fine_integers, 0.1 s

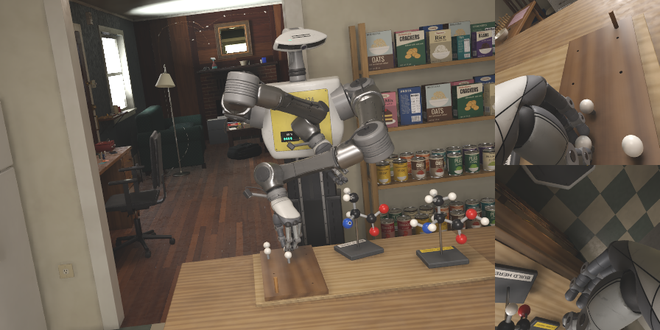R 329 130 215, 80 47 -39, -54 27 -79, 13, tips 16 36 134, 26 65 136, 7 65 136, -11 43 71. L 529 -51 58, -8 -7 -99, -77 -63 10, 13, tips 16 -35 134, 26 -65 135, 6 -65 136, -11 -43 66. Base. Camera 2174 164 648, -97 -18 -19, -16 98 -12
32945,12973,21496,-13979,14052,-3309,1342,1608,3570,13442,2602,6526,13588,663,6538,13569,-1109,4331,7134,52898,-5089,5773,27585,-12983,-643,1317,1606,-3530,13394,2561,-6465,13524,647,-6469,13550,-1087,-4347,6638,0,0,0

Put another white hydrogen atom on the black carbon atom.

32953,12965,21497,-13984,14053,-3315,1362,1595,3588,13440,2603,6519,13588,664,6530,13571,-1112,4339,7135,52923,-5116,6585,27562,-13000,-637,0,1709,-4443,13087,2496,-6018,13353,613,-5895,13342,-1087,-4447,6338,-13,17,3
